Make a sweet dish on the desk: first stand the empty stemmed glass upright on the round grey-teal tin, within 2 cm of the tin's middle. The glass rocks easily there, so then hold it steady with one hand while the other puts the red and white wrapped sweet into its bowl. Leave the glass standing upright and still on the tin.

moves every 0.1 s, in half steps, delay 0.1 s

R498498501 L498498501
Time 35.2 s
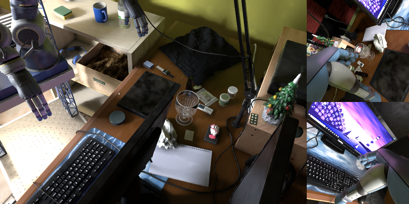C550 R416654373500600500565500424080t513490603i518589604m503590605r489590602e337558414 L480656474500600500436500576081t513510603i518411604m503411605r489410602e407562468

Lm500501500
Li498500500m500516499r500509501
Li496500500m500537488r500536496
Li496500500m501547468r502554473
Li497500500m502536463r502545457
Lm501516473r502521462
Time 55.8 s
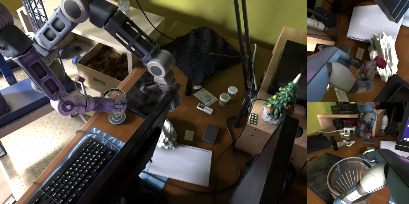C550 R461703421525560576594503467080t513485602i519591604m503589605r489587602e384608408 L511702412476592532426462556022t513488605i512445605m505462553r492464547e439612445

L409460507503534512500
L417464510499536510500
L429470510496536505500
L440476508492534502500
L450480509488534503500
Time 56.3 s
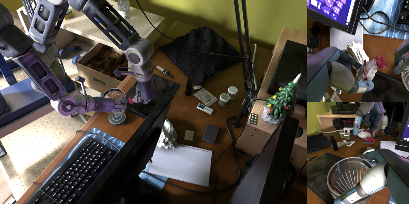C550 R461703421525560576594503467080t512486602i519591604m503589605r490587602e384608408 L488692415480589541452455575022t513488605i512445605m505462553r492464547e425601451

L457484509486534499500
L464488510484534496500
L471490510482532497500
L477492512479530496500
L480496510478530494500
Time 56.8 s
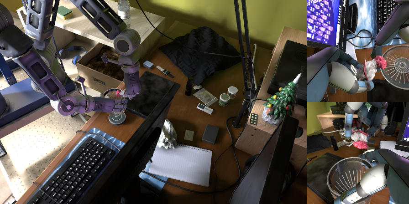C550 R461703421525560576594503466080t512486602i519591604m504589605r490587602e385608408 L478689416493594532478467592022t513488605i512445605m505462553r492464547e416596459

Ri498492502m500497500r500497501 L482496508478532494500
L483496510478532494500
L481496511480530493500
L481496511480530493500
L481496511479530496500
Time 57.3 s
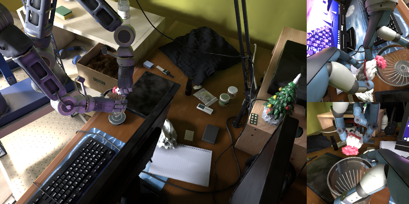C550 R461703421525560576594503467080t512486602i518589604m504589605r490587602e384608408 L473688418505599513505487599022t513488605i512445605m505462553r492464547e412595466

L479498512479530496500
L469508511484524496500
Rt499512504 L461516509488518495500
L465516507493512497500
L474514506
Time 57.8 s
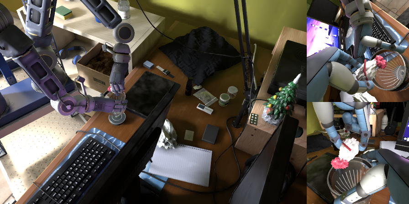C550 R461703421525560576594503467080t512486602i518589604m504589605r490587602e384608408 L467690420510599494528503596022t513488605i512445605m505462553r492464547e412595471

L483508503
hold
hold
hold
L500512500
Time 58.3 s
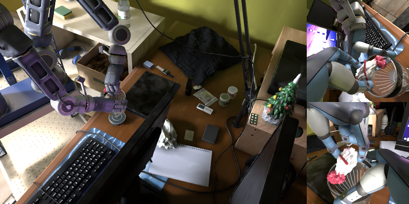C550 R461703421525560576594503467080t513486602i518589604m504589605r490587602e384608408 L463692421511599493530503595022t513488605i512445605m505462553r492464547e411595471

Rt497512503i499494502m501496501 L501528497498500501500
L499536498
L497538499
L495538503
L492538507
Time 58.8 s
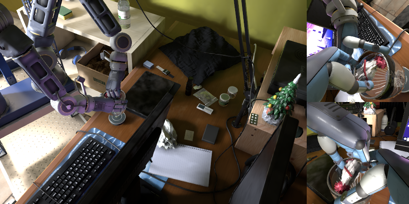C550 R461703421525560576594503466080t512486602i518590604m504589605r490587602e384608408 L463701420510599492530504595022t513488605i512445605m505462553r492464547e417598474

L493538509
L496538505
L497540502
L498538501
L498532501
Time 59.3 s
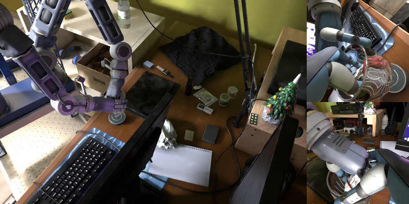C550 R461703421525560576594503467080t512486602i518589604m504588606r490586602e384608408 L462712421510599493530504595022t511487604i512445605m505462553r492464547e426603479

L497524502
Rt499512504m499498501 L497512502
hold
hold
L499498503t501490499i501509498
L500498504t500497500i500503500
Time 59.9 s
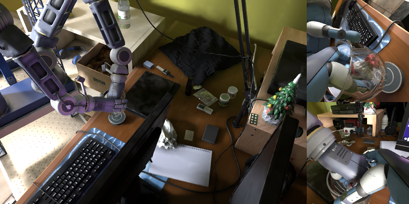C550 R461703421525560576594503467080t512485602i518589604m504588606r490586602e384608408 L462717421510599493530504595021t512487604i512445605m505462553r492464547e431607481

L501498506t500501500i500499500
L500496507t500504500i500497500
L500484504t500506499i500496499
L500468504t501506499i500490499m500501504r500501504
L500450504i500492500m500500505r500502505
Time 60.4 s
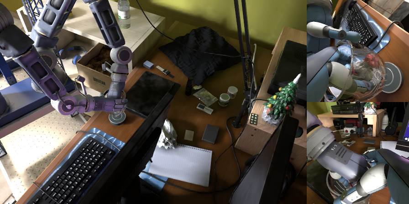C550 R461703421525560576594503467080t513486602i518589604m504589606r490586602e384608408 L462716422510599493530504595024t511489605i512442606m505462553r492464547e430606481

R497500495 L500438504i500495500m500500505r500502506
L501430502t501506500i500496500m500500505r500501504
L501432502t501504500i500499500m500501504r500500503
L503434505m500501503r500500502
L512438512t500496500i500501500
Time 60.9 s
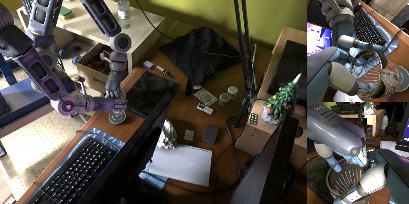C550 R461703421525560576594503467080t513486602i518589604m504589606r490586602e384608408 L463700422510599493530504595033t513494604i512434605m505463560r492466554e416598475

L529448525t500493500i500501500m500500501
L546460538
L548472541
Ri498494502m500497500r501497501 L542482536
L530488527
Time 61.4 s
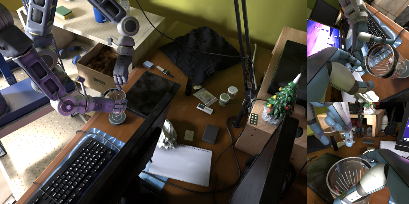C550 R461703421525560576594503467080t513486602i518589604m503589606r490586602e384608408 L472688429510599492530504595027t513488604i512435605m505463562r492466555e413597475

L517490518
L508494509
hold
hold
hold
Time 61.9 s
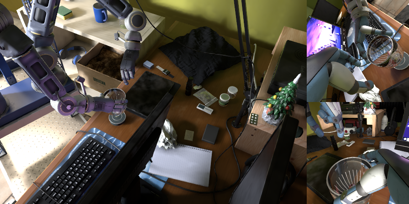C550 R461703421525560576594503466080t513486602i518590604m504589606r490586603e384608408 L477686434510599492530504595026t513487604i512435605m505463562r492466555e416598477

Rt499506502i499496501m500498500r500499500 Lt499512500i500487500
Rt501500500i500499500m500500501r500500501 Lt499519500i500481500
Rt500498499i500502499m500502499r500502500 Lt500517500i501483499
Rt500495497i500505497m500504497r500504499
Rt499493495i499511493m500511493r500510494 Li500497500
Rt499487491i499519486m500520486r500522486 Lt500501500
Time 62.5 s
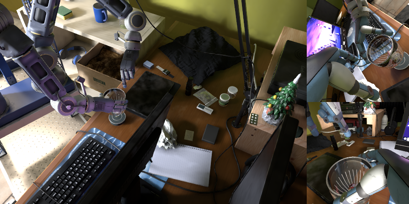C550 R461704421525560576594503466080t513484601i519592603m504590605r490589603e385608408 L477686433510599492530504595054t512506604i513416605m505463562r492466555e416598477

Rt500488490
Ri500509493
Rr500505496
hold
hold
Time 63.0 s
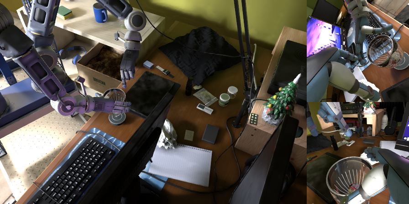C550 R461704421525560576594503466080t513469590i518610590m504610591r490611589e385608408 L477686433510599492530504595055t512507604i513415605m505463562r492466555e416598477

hold
R497492495
R493480484
R488462468
R482444455
R480438447
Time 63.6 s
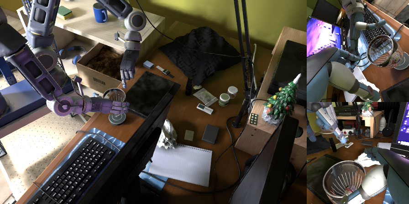C550 R460698415525560576594503466080t513469589i518610590m504610591r490611588e381606406 L477686433510599492530504595055t512507604i513415605m505463562r492466555e416598477

R482442450
R485452463
R489468474
R493482484
hold
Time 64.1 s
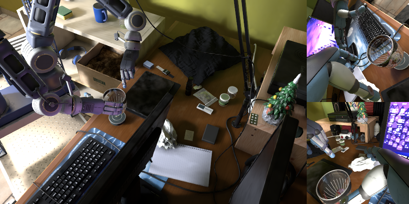C550 R456686405525560576594503466080t513469589i518610590m504610591r490611588e371600403 L477686433510599492530504595055t512507604i513415605m505463562r492466555e416598477

R498496501
hold
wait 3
R499498503
hold
hold
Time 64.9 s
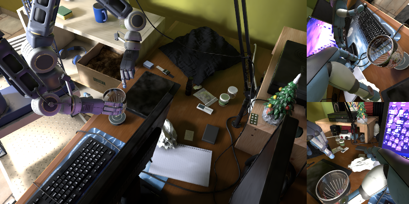C550 R456685404525560576594503466080t513469589i518610590m504610591r490611588e370600403 L477686433510599492530504595055t512507604i513415605m505463562r492466555e416598477

hold
hold
hold
hold
hold
